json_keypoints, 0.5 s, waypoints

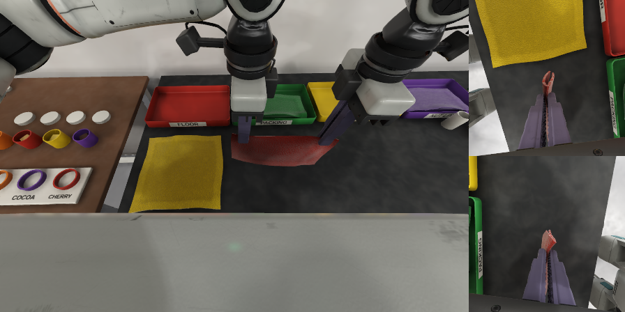R 364 -211 156, 0 0 -100, -100 3 0, 5. L 369 -21 158, 0 0 -100, 100 -3 0, 5. Base. Head 0 60. Camera 137 0 465, 50 0 -87, 0 -100 0
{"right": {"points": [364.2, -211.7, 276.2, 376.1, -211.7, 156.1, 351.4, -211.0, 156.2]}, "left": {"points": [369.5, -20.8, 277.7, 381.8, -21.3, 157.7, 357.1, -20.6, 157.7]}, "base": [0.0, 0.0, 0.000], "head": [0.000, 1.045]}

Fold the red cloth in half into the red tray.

{"right": {"points": [393.1, -175.5, 310.9, 416.3, -175.2, 192.7, 396.4, -175.0, 190.5]}, "left": {"points": [394.2, 15.3, 312.4, 417.6, 15.6, 194.3, 397.7, 15.8, 192.1]}, "base": [0.1, 0.0, 0.000]}
